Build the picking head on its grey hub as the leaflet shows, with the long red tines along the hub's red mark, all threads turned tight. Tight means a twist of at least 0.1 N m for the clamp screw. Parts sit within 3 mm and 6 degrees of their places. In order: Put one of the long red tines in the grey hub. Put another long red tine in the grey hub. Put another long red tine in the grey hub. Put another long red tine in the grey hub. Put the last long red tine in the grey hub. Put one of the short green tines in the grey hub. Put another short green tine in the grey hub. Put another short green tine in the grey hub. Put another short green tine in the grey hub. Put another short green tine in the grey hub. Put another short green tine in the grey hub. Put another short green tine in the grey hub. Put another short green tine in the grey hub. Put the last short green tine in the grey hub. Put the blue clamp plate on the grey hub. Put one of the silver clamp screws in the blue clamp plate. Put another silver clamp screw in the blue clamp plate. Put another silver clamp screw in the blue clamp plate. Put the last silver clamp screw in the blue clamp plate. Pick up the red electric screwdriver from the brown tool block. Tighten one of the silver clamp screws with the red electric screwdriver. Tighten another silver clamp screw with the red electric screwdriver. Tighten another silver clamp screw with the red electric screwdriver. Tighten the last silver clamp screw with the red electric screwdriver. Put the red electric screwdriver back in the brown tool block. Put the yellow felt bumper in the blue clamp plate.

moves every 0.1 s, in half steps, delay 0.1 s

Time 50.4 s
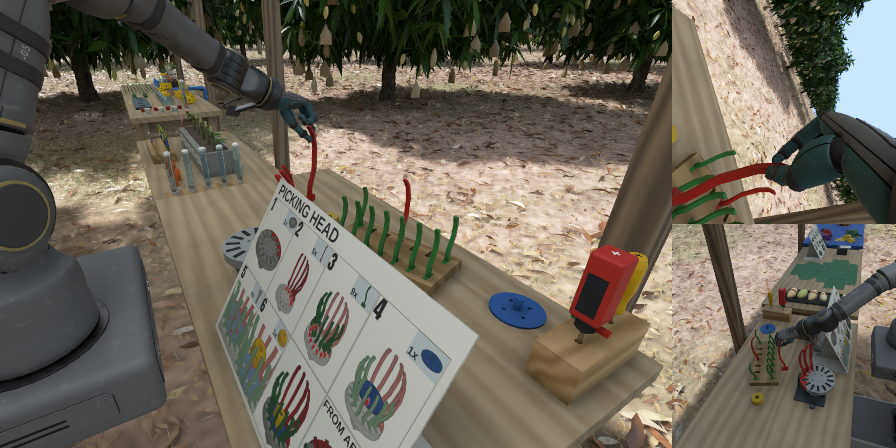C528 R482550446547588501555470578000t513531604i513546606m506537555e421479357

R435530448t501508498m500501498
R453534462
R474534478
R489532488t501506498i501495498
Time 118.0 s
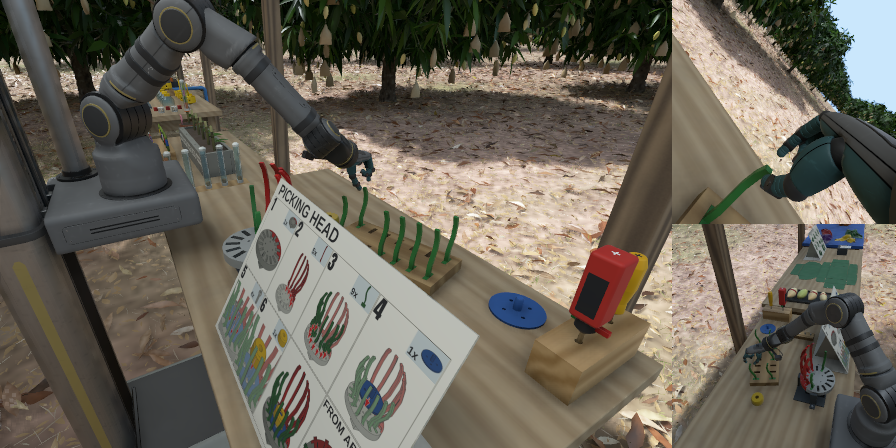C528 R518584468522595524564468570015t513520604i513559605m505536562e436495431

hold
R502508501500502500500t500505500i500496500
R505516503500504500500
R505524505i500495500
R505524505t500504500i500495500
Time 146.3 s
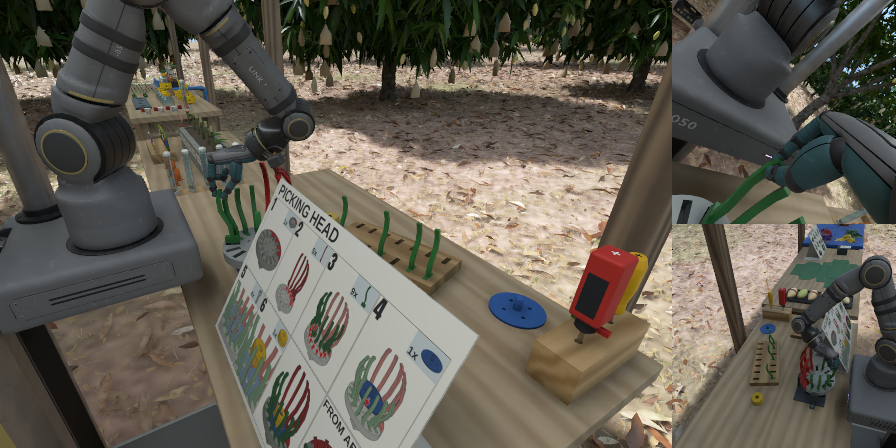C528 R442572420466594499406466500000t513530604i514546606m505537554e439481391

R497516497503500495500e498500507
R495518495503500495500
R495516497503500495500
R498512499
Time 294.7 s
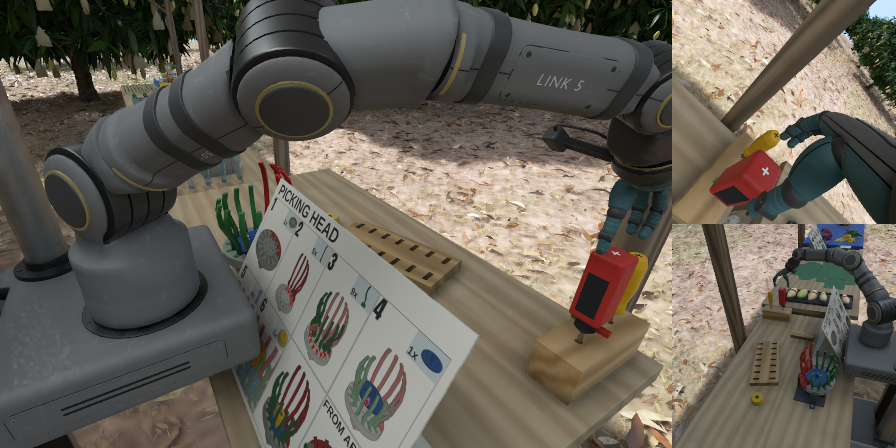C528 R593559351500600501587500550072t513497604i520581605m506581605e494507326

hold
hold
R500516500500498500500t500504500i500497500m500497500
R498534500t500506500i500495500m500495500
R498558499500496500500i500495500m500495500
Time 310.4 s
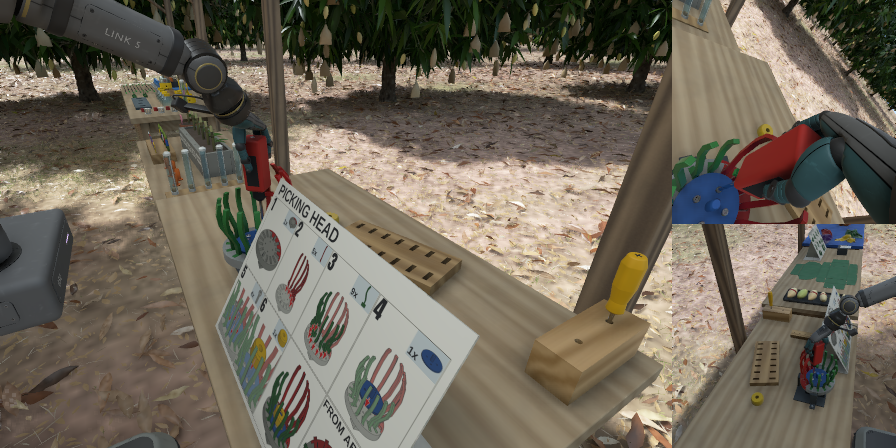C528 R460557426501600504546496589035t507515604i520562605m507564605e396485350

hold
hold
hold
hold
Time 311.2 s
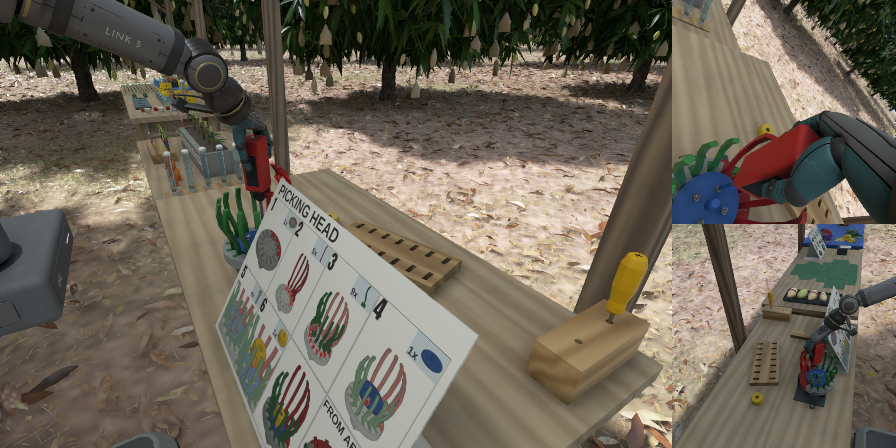C528 R461557425501600503544497590035t509515604i519562605m507564605e397485349

R501490498500470500500
R501492498500466498500
R500492498500464498500t515540482i498480495m499480492
R500490498500462498500
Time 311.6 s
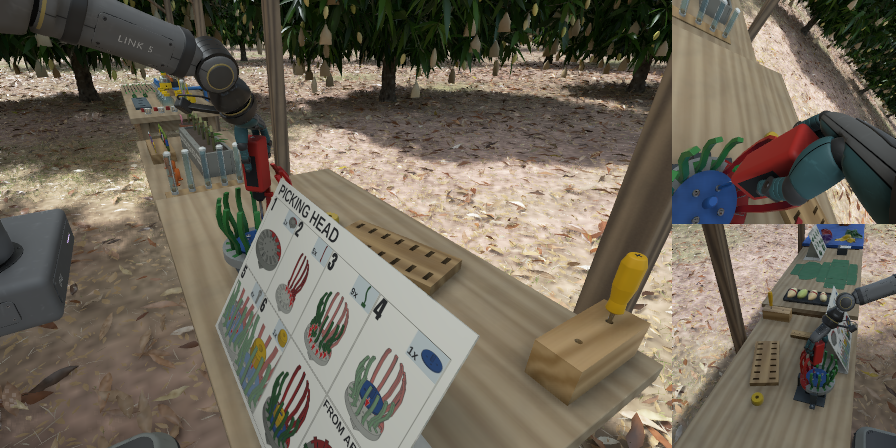C528 R461557425501600503526497597035t516514605i518562605m505562605e402491345

R498490499500462498500
R498490499500462498500t507539483i499479494
R498490499500462498500
R498490499500462498500t501538484m501484493
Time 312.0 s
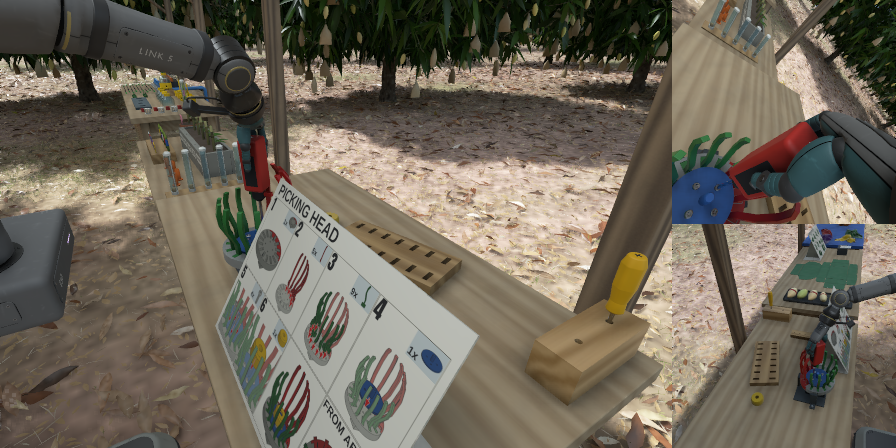C528 R461557425502600504502496600034t524515604i517563605m504560605e408497344

R498490499500474500500
Rt495537485m501486494
hold
Rt492537485i501479494
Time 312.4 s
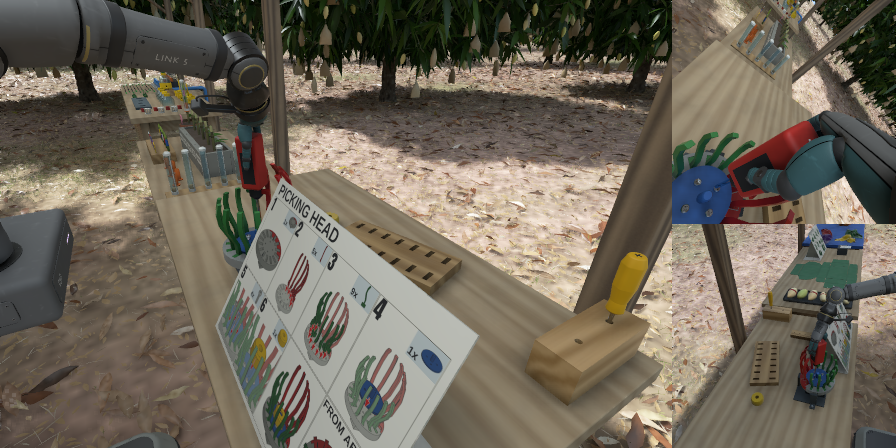C528 R461556425502600504487496599033t527516604i516563605m505559604e410499345

hold
R500496500t491537485
R500482500
R500466500498504500500t492538485
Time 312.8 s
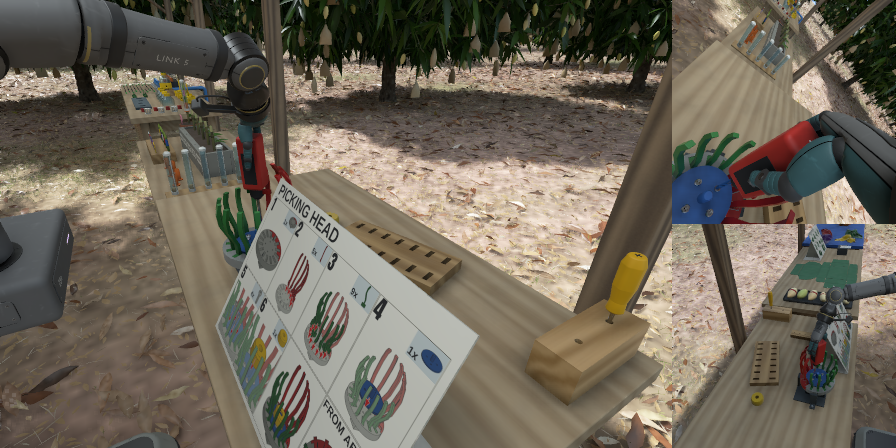C528 R461556425501600504487497599034t522515604i518563605m505560605e410499345

R501452498496514501500
R502452493494526501500t495538485i500479494m500483493
R499466480494536501500e461462493
R493488465492542502500
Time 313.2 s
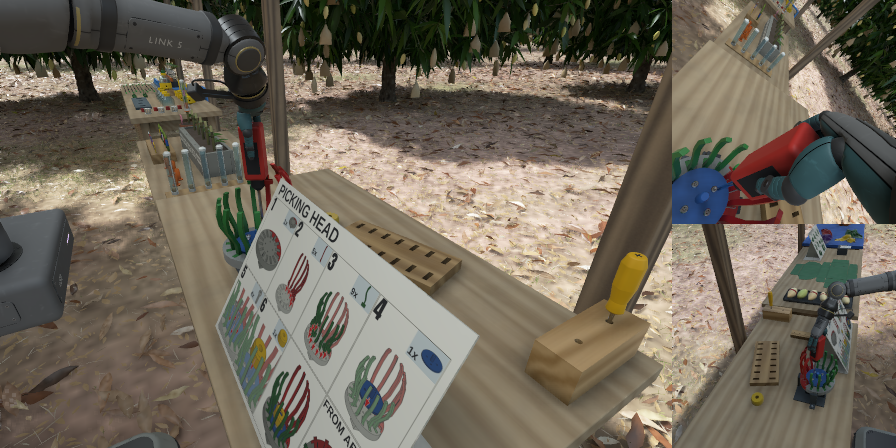C528 R461549424501600501497499600035t513515604i519563605m505563605e405494346

R491508455492542502500
R491518455492538502500m499479492
R492526469497524503500
R496530484499512502500t507537485
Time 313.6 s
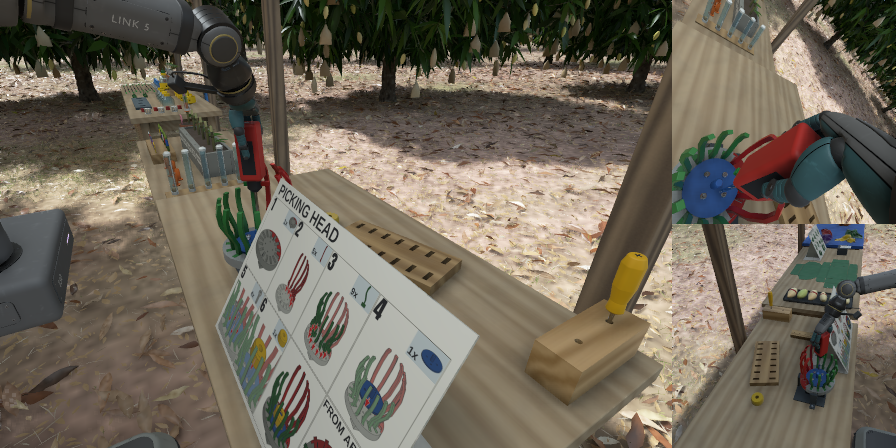C528 R460550417500600497521503598035t509515604i520562605m506564605e397488343

R499524496
hold
hold
hold
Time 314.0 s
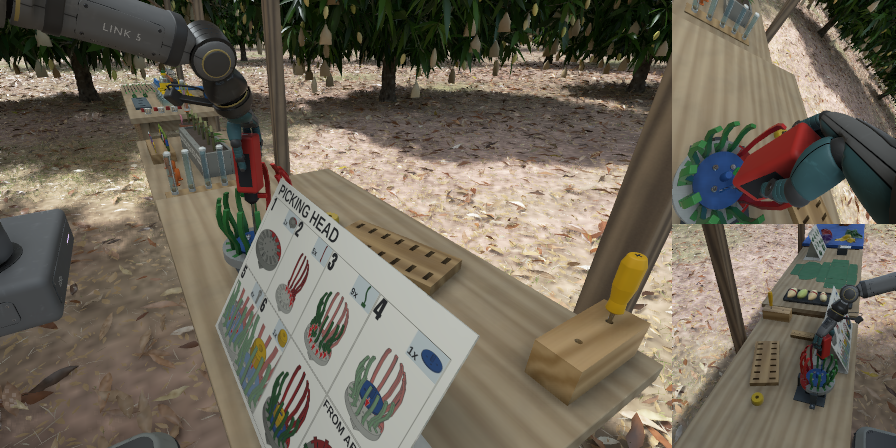C528 R459554416499600497524503597035t510515604i520562605m507563605e398488343

R496498499t507538485
R492498502
R488500503
R488500503
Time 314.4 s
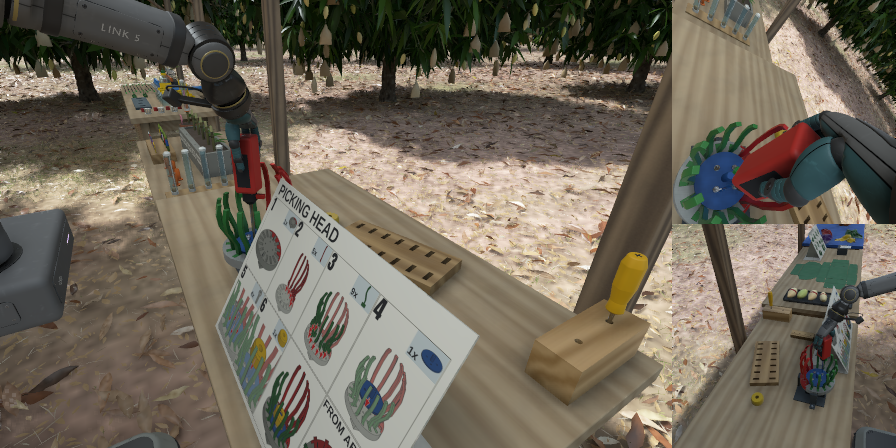C528 R458554416499600497523503597035t511515604i520562605m507563605e397488343

R492502502
R496504501
R500506500
R502508500t507538485
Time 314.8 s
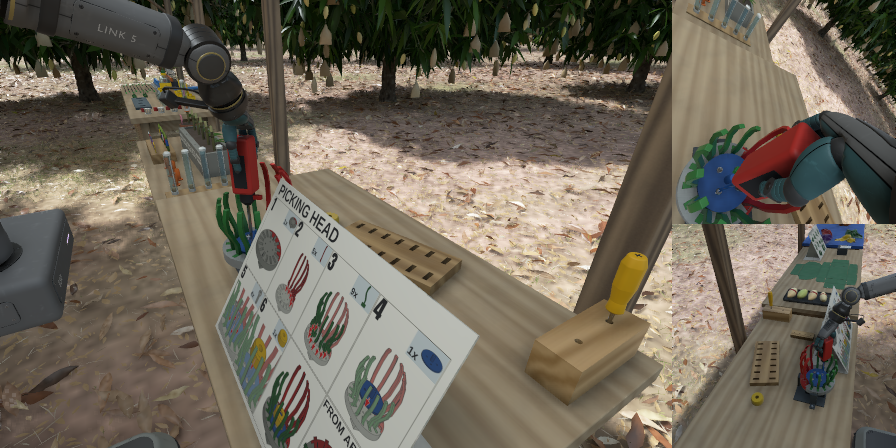C528 R457555417499600497523503597035t511515604i520562605m507563605e397488343

hold
hold
hold
hold
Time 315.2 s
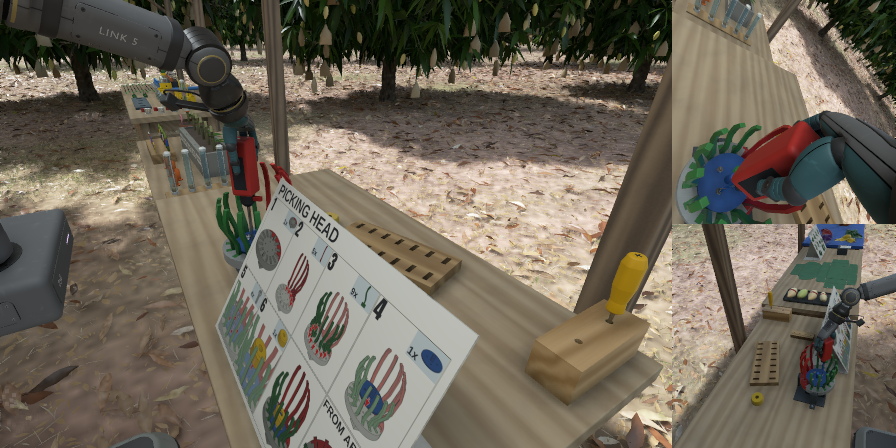C528 R457555417499600497523503597036t514514604i520563605m507562605e397488343

hold
R500506500
R500510500
R500514498
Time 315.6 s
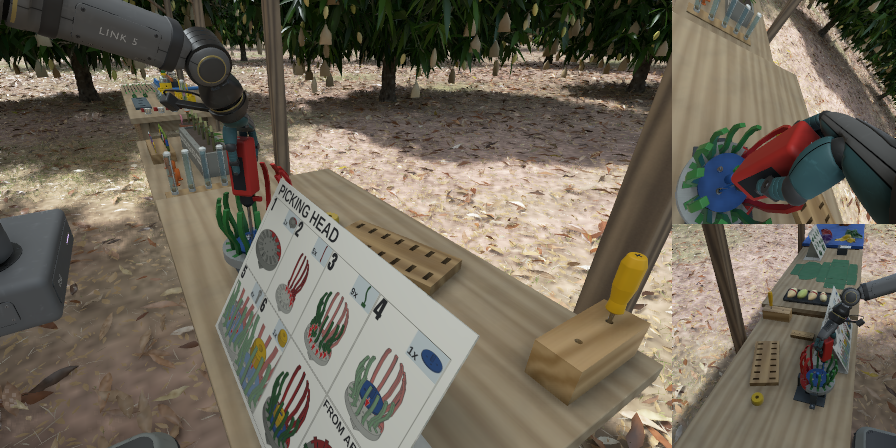C528 R457556417499600497523503597035t515514604i520563605m506562605e397488343

R501518498m498481493
R501518498
hold
Rt502539485
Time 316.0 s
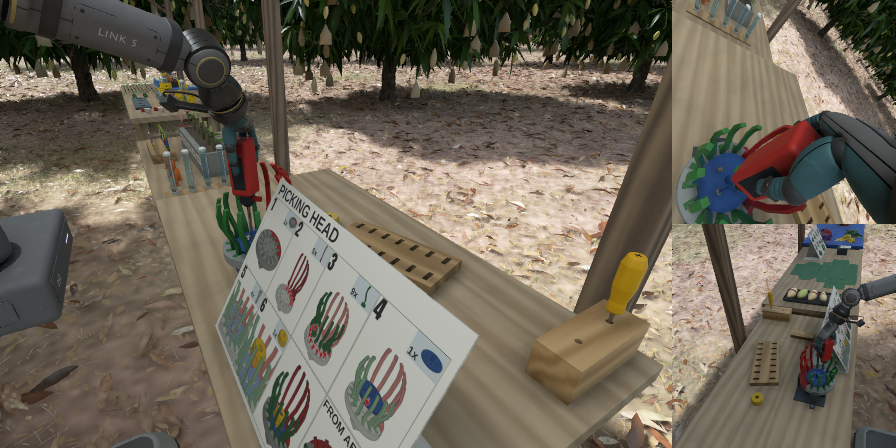C528 R457556417499600497523503597035t515514604i520563605m505562605e397488343

hold
hold
hold
hold
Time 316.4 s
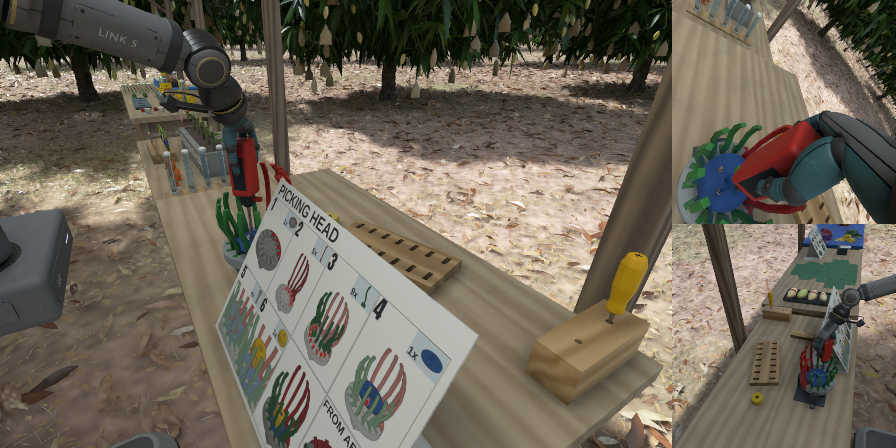C528 R457556417499600497523503597035t514514604i520562605m505562605e398488343

hold
hold
hold
hold
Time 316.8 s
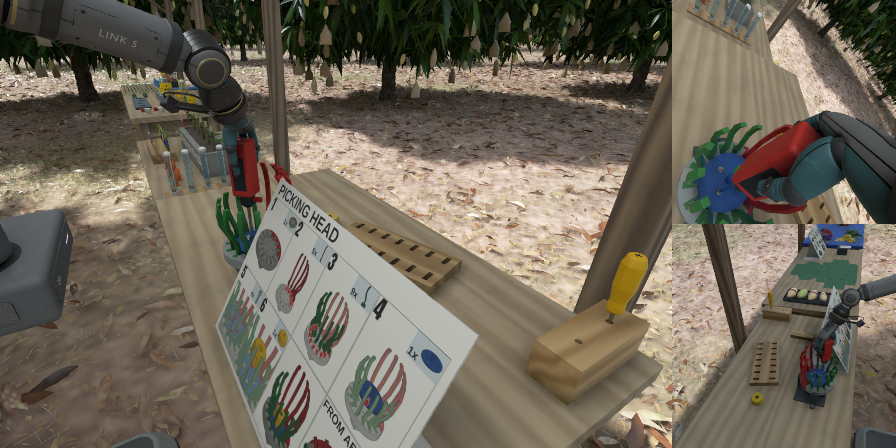C528 R457556417499600497523503597035t514514604i520562605m505562605e398488343

hold
hold
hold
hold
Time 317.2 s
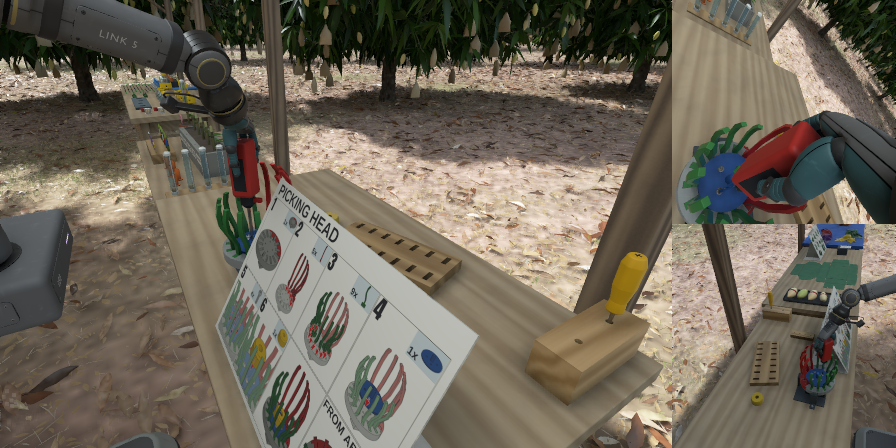C528 R457556417499600497523503597035t514514604i520562605m505562605e398488343

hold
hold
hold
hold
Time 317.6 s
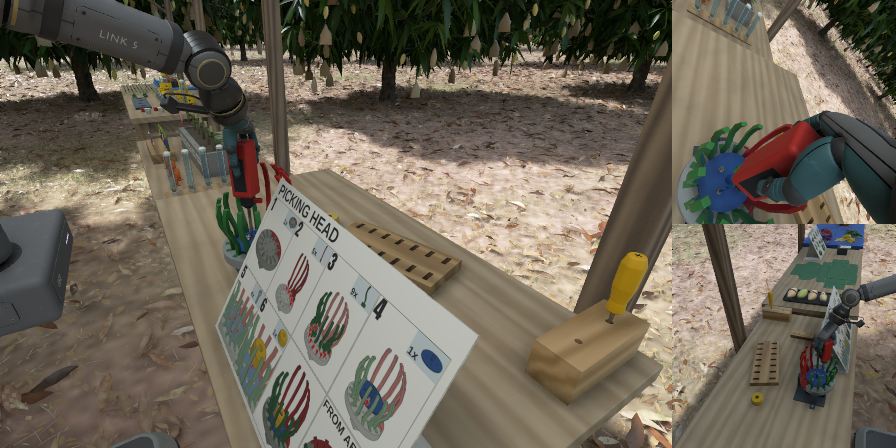C528 R457557417499600497523503597035t514514604i520562605m505562605e398488343

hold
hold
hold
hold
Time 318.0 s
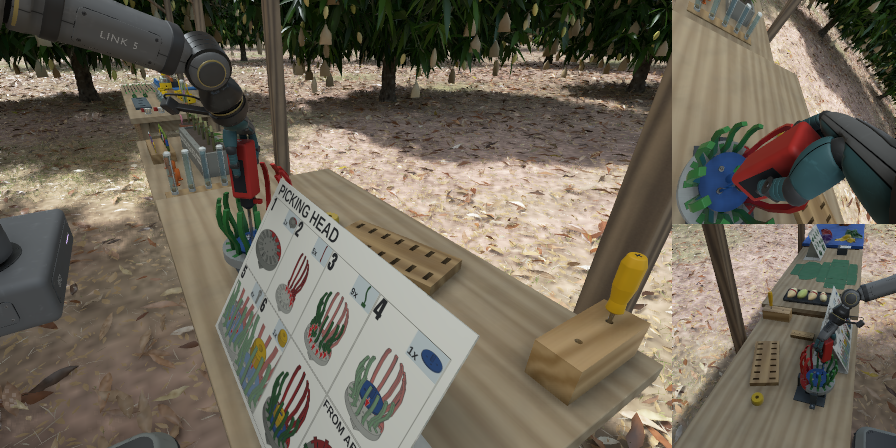C528 R457557417499600497523503597035t514514604i520562605m505562605e398488343

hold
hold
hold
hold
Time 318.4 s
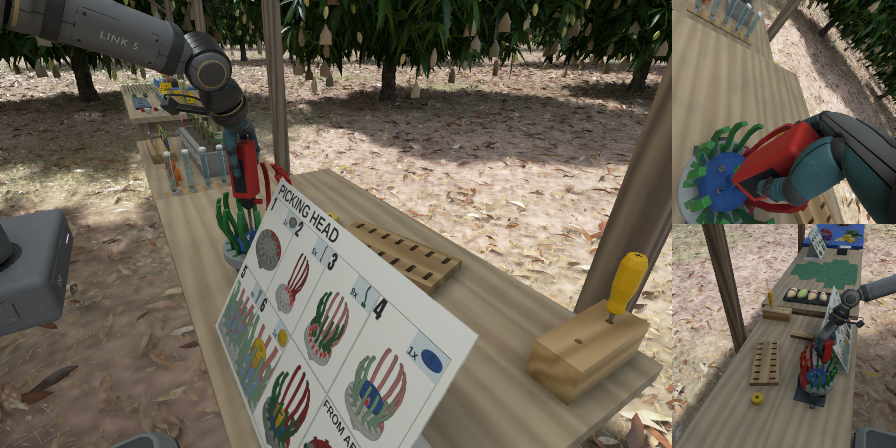C528 R457557417499600497523503597035t514514604i520562605m505562605e398488343

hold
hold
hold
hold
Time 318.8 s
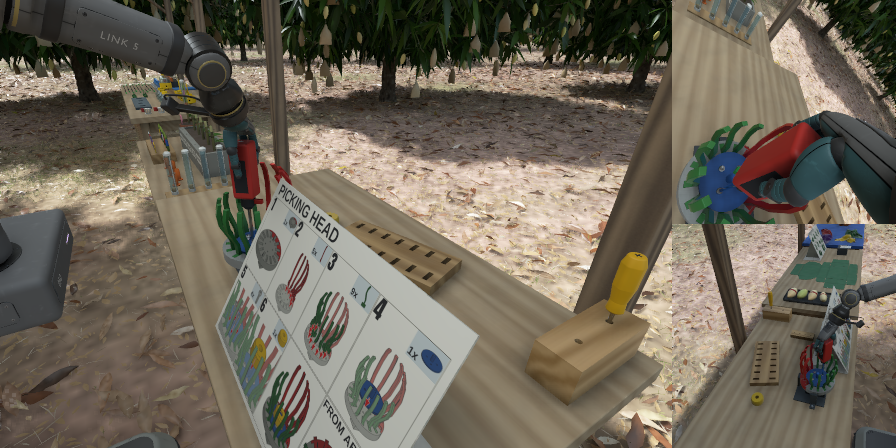C528 R457557417499600497523503597035t508515604i520562605m506564605e398488342

Rt510538485
Rt514538486i498482495m498478492
Rt517537486i497482495
Rt522537486m497476491
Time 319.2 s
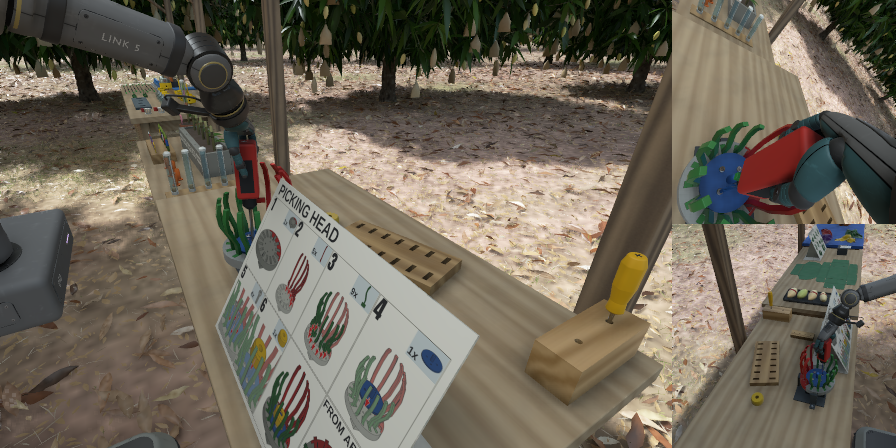C528 R457557417499600498522503598033t500517603i521560605m508565605e398489342

R502506500498504499500
R502504500t524538485
R502498500498502499500
R501494498498494499500t525538484
R501492498498484500500
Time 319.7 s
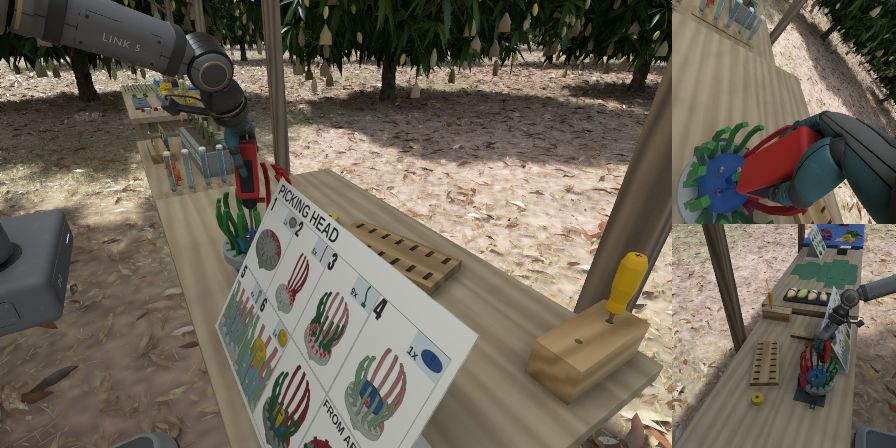C528 R457557417499600497519503598034t503516603i521561605m508565605e398489342

R501492498498474500500
R500492498500466500500
R500492498500462500500
R497492497500460500500t520540483i497480494
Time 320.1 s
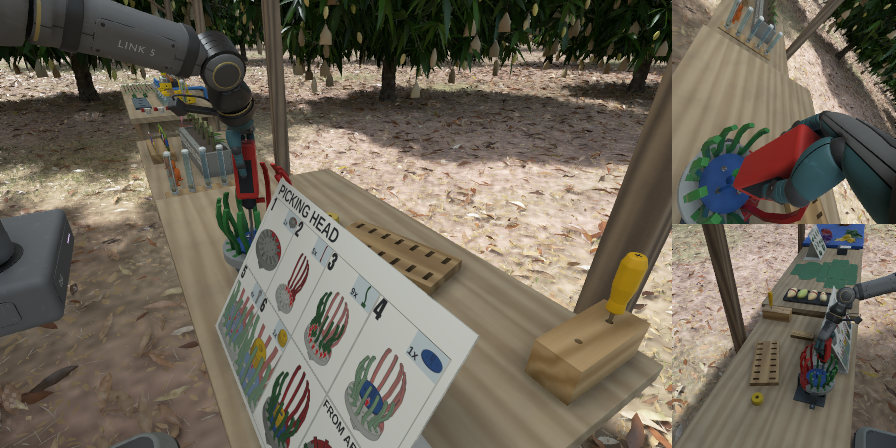C528 R457557416500600497499503600036t510515604i521562605m507564605e403494341

R499492496500460502500
R498492499500460502500
R500492498500460500500
R500492498500462500500t509540483m498481492
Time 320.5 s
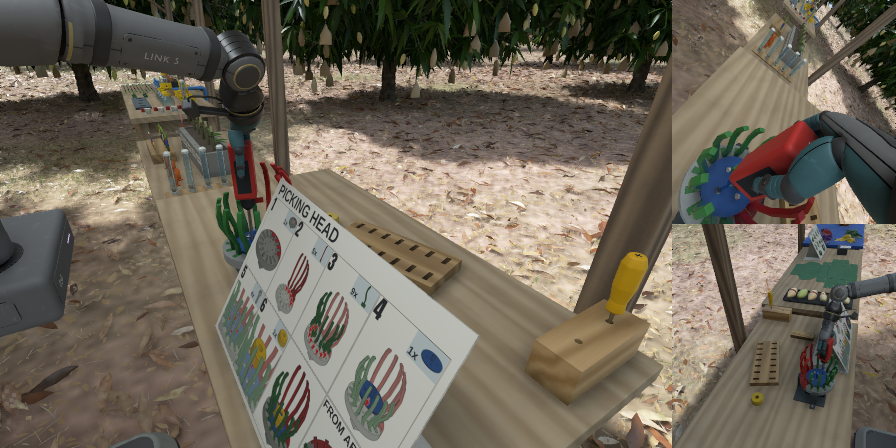C528 R457557416499600497474503596035t521514605i520562606m506561605e409500342

R499490496500468500500
Rt503539484m499483493
hold
R498492499t499539485m500485494
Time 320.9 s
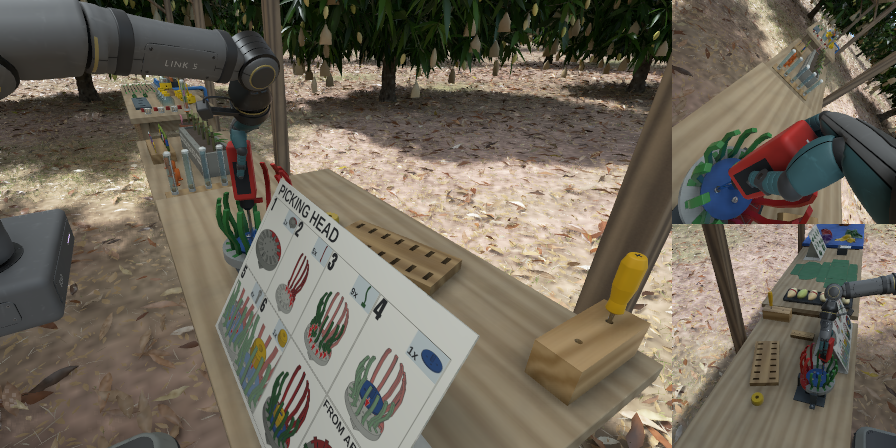C528 R458557416500600498460502591034t525514604i519563606m504559605e412502343

Rt498539485
hold
R498492500498496500500t497539485
R500496500498488500500
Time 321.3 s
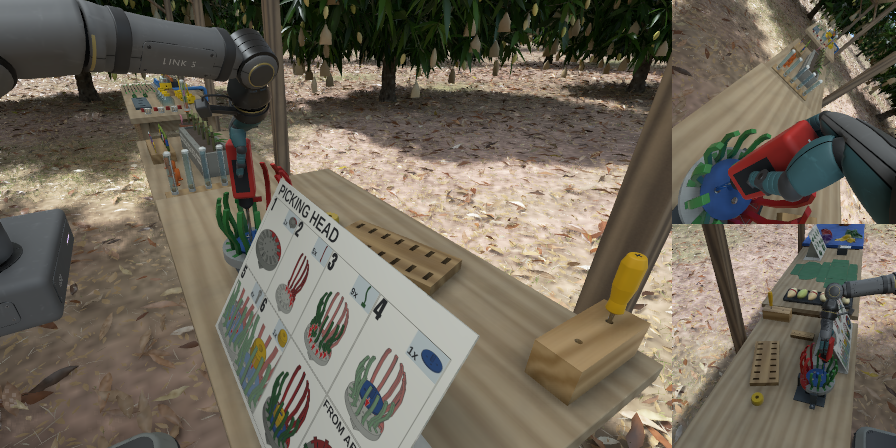C528 R457556416500600498460502592034t525515604i519563605m504559605e411502344

R500498500498482500500t495539485
R501498498500478502500
R500498498500478502500t494538485i499479494m500485493
R500498498500476502500
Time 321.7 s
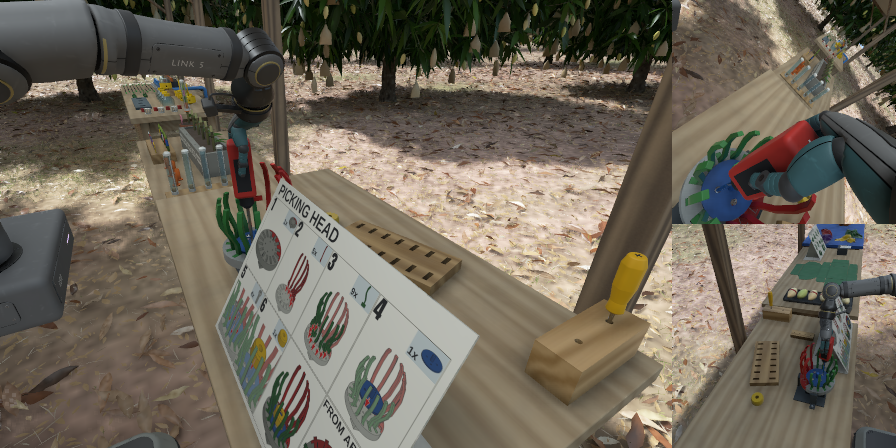C528 R457556416499600497449502586034t522514605i519563605m504560605e414504346

R500498500500482500500t494538485
R500498500500488500500
hold
hold
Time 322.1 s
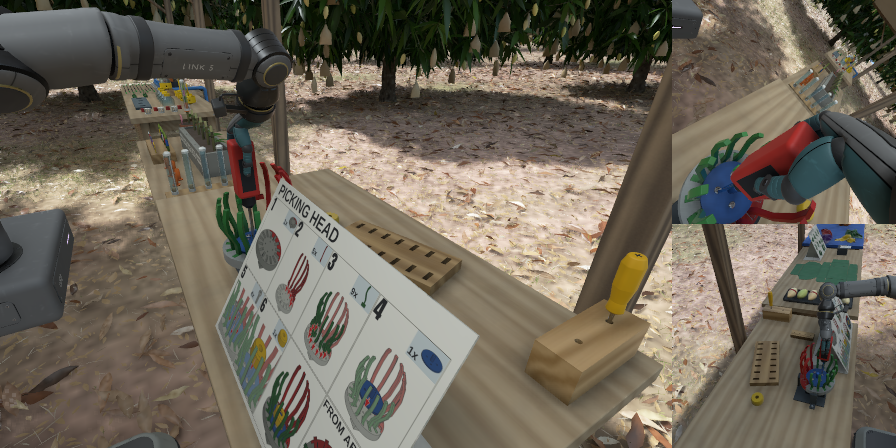C528 R457556416499600497442502581035t516514605i519563606m504562605e415506348

hold
R500484500500504500500
R500472500500510500500
R500462502501526498500t500539485i499480494m500481492
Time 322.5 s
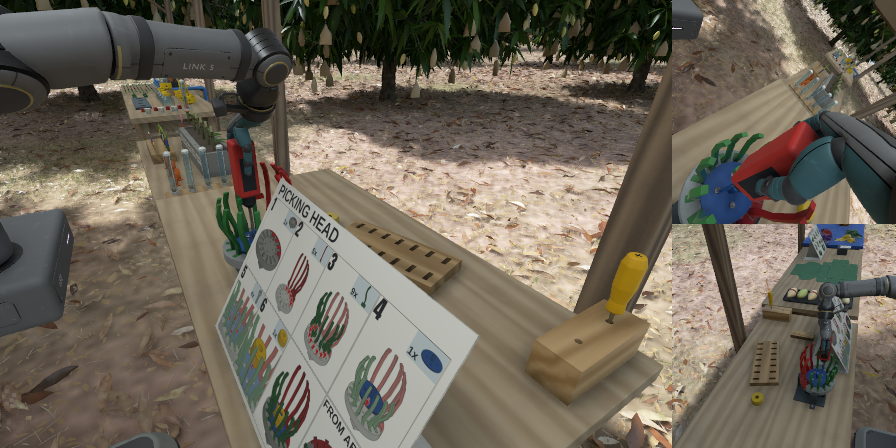C528 R457554416499600497444502583035t515514605i519563606m504562605e415505347

R503462503501544498500e470468472
R508462508503564497500
R516466513503576497500
R523476517503582495500
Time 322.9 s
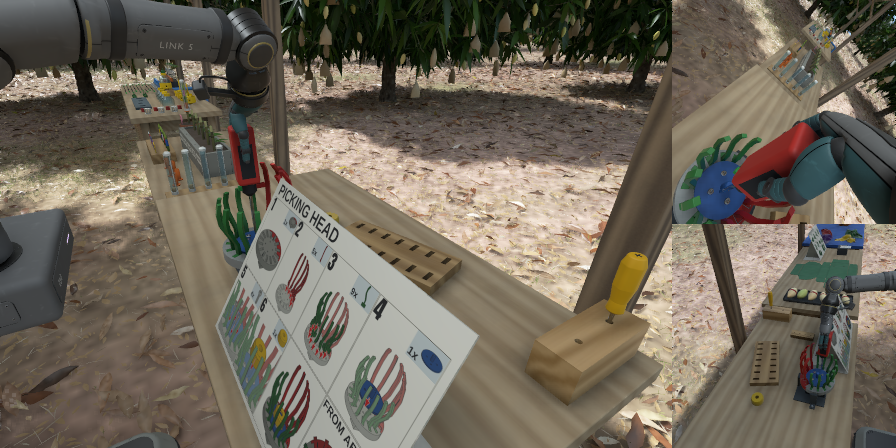C528 R459548417500600499473501596035t512514605i520562605m504562605e409498343

R528490520503580495500
R522508515503570495500
R517522510503556495500
R507532504501536496500
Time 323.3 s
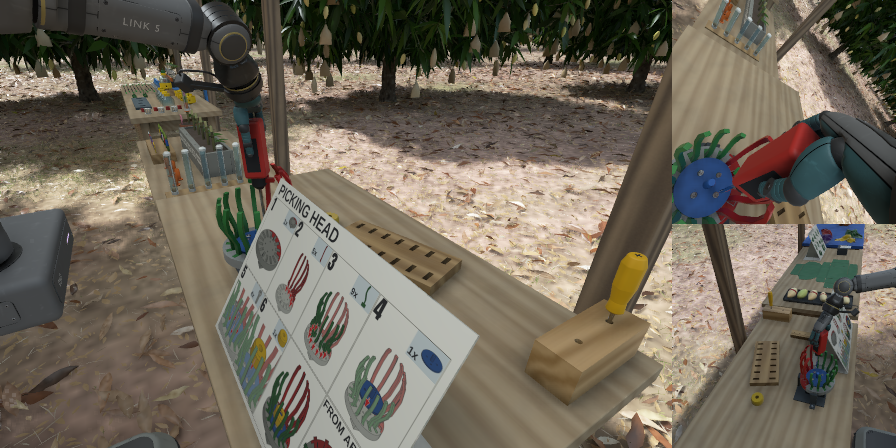C528 R463549420503600499516500599035t511514605i520562605m505562605e401490344

R504534501500518498500t505539485
R500524500
hold
R500500500
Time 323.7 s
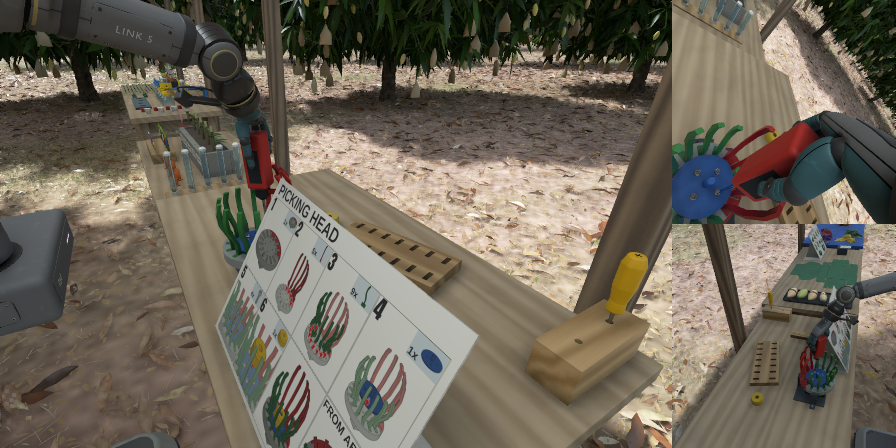C528 R463554420503600499524500597036t512514605i520562605m505562605e400489344

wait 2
R500500498
R499502496
R499506496
R500506498
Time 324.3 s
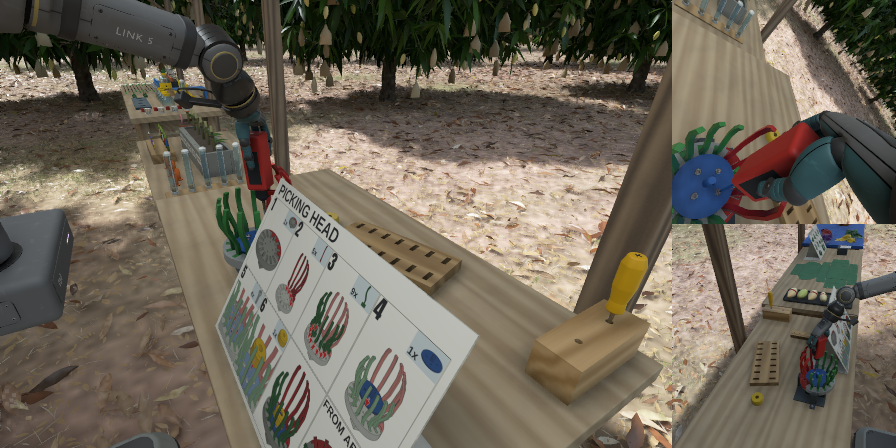C528 R463554420503600499524500597036t512514605i520562605m505562605e400490344

R500508498
R500506500
hold
R502506500
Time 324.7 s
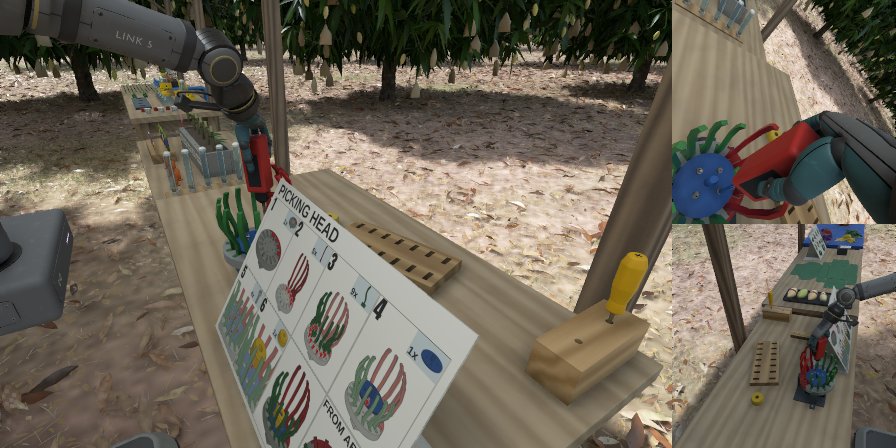C528 R463555420504600499524500597035t512514605i520562605m505562605e401490344

hold
hold
hold
hold
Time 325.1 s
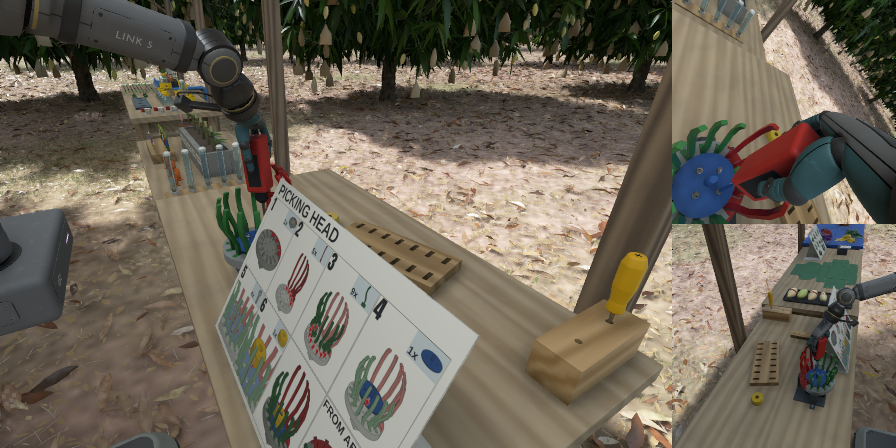C528 R463555420504600499524500597035t512514605i520562605m505562605e401490344

hold
Rt505539485
hold
hold
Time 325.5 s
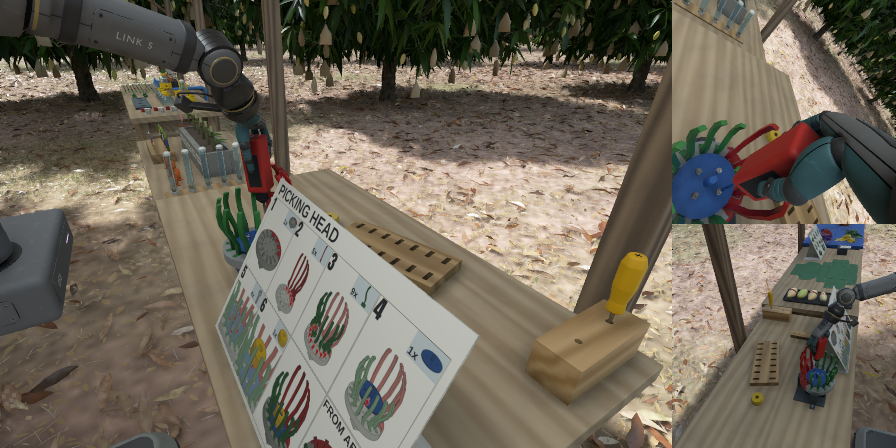C528 R463555420504600500524500597035t513514605i520562605m505562605e401490344

hold
hold
hold
hold
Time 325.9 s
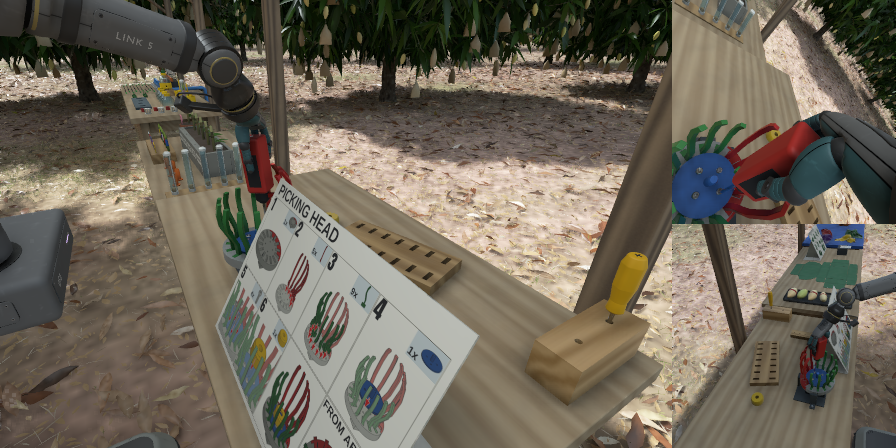C528 R463555420504600499524500597035t514514605i520562605m505562605e401490344

hold
hold
hold
hold
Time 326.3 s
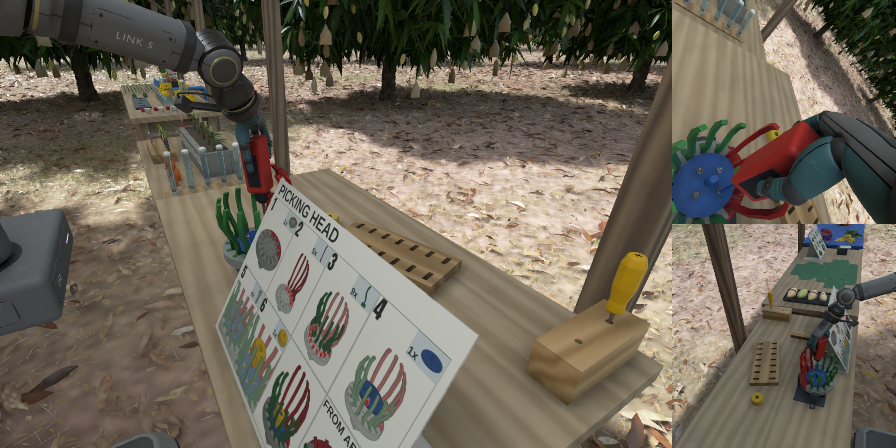C528 R463555420504600499524500597035t514514605i520562605m505562605e401490344

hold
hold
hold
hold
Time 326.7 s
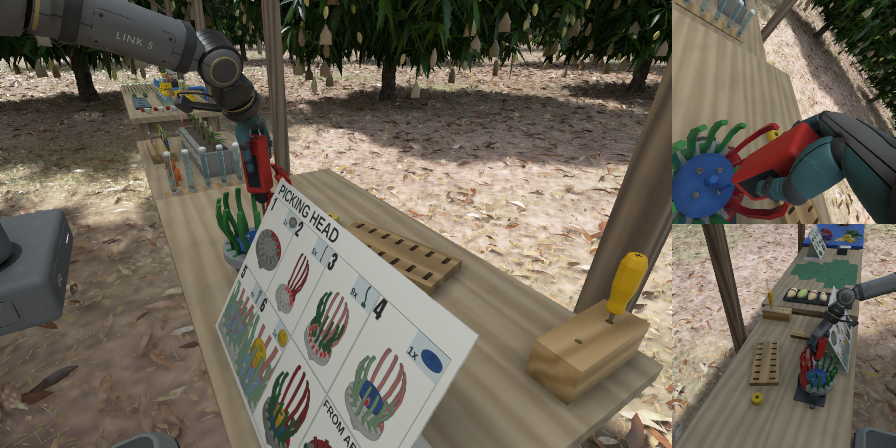C528 R463555420504600499524500597035t514514605i520562605m505562605e401490344

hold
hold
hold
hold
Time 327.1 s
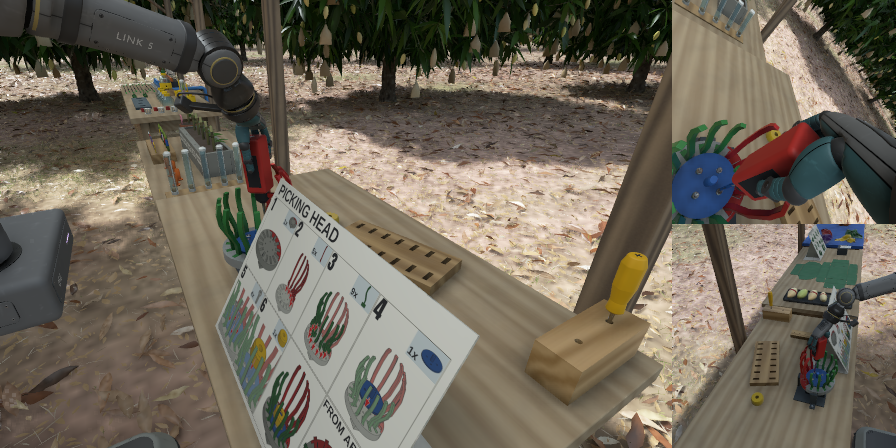C528 R463555420504600499524500597035t514514605i520562605m505562605e401490344

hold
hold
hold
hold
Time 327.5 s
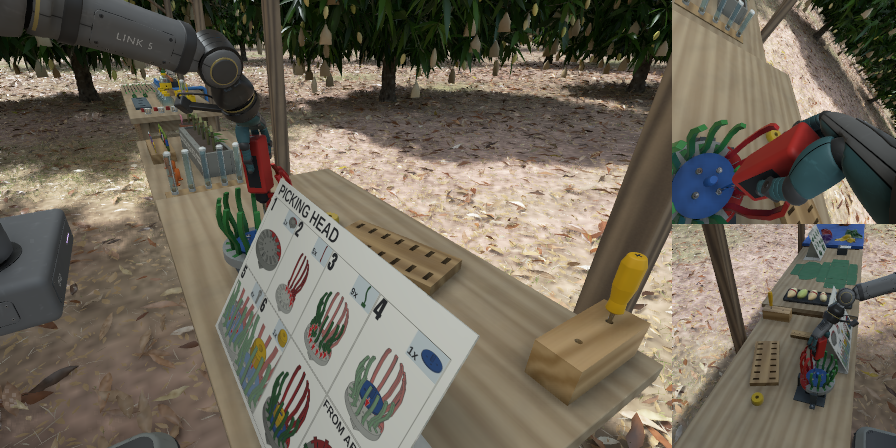C528 R463555420504600499524500597035t514514605i520562605m505562605e401490344

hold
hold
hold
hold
